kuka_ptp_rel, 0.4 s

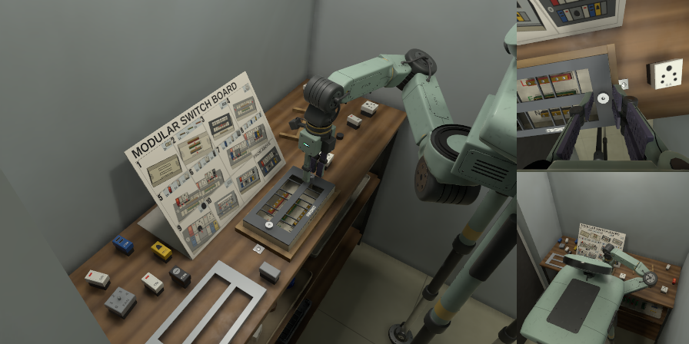R joints 62 101 -69 135 -67 96 86, 533 47 867, 0 1 -100, -16 -99 0, 31. Torso joints 560. Base. Camera 235 741 1566, 41 -60 -69, -82 -57 1

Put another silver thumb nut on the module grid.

PTP_REL {A1 -0.30, A2 -0.21, A3 0.09, A4 0.13, A5 -0.22, A6 0.50, A7 -44.94}
